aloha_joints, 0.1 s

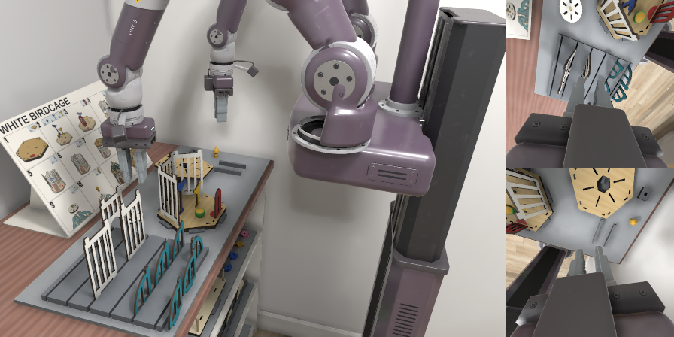R joints 5 21 35 104 0 20 -35, 398 -217 209, 1 0 -100, 49 -87 0, 20. L joints -3 32 29 90 2 30 -78, 454 166 200, -3 -2 -100, -98 -19 3, 20. Torso joints 864. Base. Camera 29 847 625, 22 -86 -46, -96 -27 4
[-0.049, 0.558, 0.514, 1.577, 0.035, 0.521, -1.365, 0.22, 0.085, 0.365, 0.612, 1.808, 0.007, 0.348, -0.607, 0.21, 0.864, 0.000, 0.000, 0.000]

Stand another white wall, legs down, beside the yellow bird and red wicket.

[-0.004, 0.603, 0.522, 1.548, 0.003, 0.502, -1.552, 0.22, 0.085, 0.365, 0.612, 1.808, 0.005, 0.347, -0.606, 0.21, 0.864, 0.000, 0.000, 0.000]
